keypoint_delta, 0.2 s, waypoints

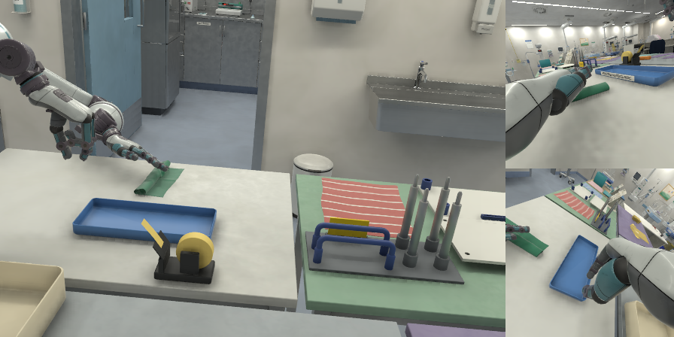R -399 449 1090, 0 100 0, 100 0 -10, 7, tips 22 38 153, 24 77 155, 9 54 93. L -338 647 1369, 20 81 -56, -86 41 29, 33, tips 72 -128 92, 38 -177 119, 6 -186 131. Base. Camera 1459, 3 39 92, 100 -8 0

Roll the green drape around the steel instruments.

R500500500505500500496500500t500500500i500500500m500501500 L478502502502498499495502501t501500500i500500499m500501500 B500500500
